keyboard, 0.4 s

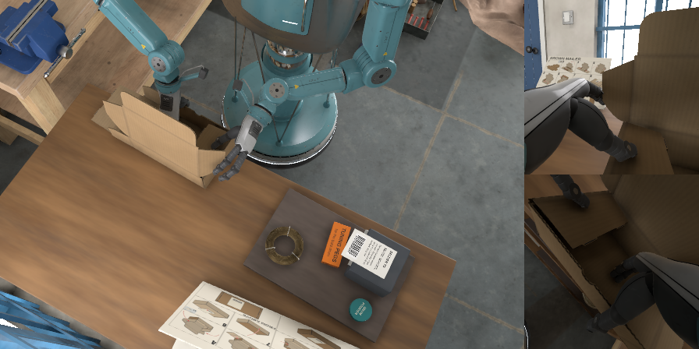R -184 1221 666, 14 96 24, -28 27 -92, 85, tips 16 -3 124, 21 98 125, 4 95 125. L -73 1147 517, -75 55 -37, -14 40 90, 88, tips 18 3 123, 21 -94 127, 4 -106 125. Base. Camera 1252, 3 92 38, 100 -3 0

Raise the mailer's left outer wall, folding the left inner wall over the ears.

R> d1 r41 w1 z4 thumb -1 -2 0 middle -1 1 0 L> z3 index -1 -2 -1
